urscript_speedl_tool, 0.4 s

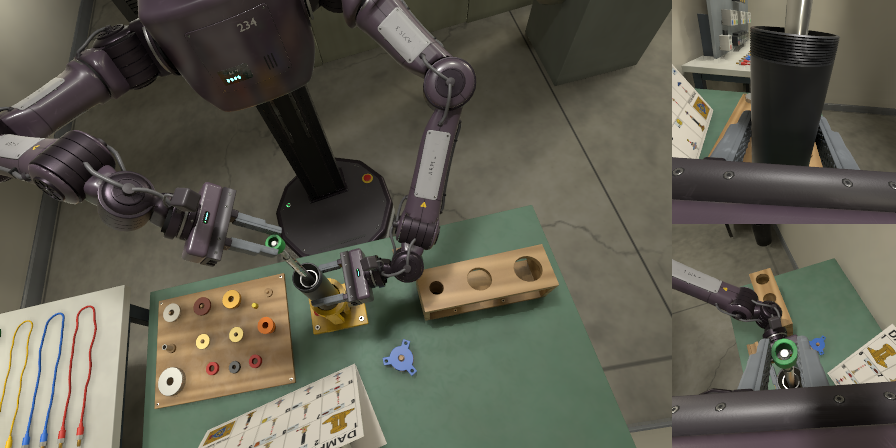R -219 536 222, 74 67 -8, -10 0 -99, 25. L -221 815 219, -98 10 -16, -16 0 99, 60. Base. Camera 1745, -19 89 40, 98 21 0

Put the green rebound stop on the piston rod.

speedl(in_tool([-0.089, 0.002, 0.082, 0.00, 0.00, 0.00]), a=5) # right
rq_move(255) # right
speedl(in_tool([0.001, 0.001, 0.001, 0.00, 0.00, 0.00]), a=5) # left
rq_move(140) # left
set_base([0.000, 0.000, 0.000])
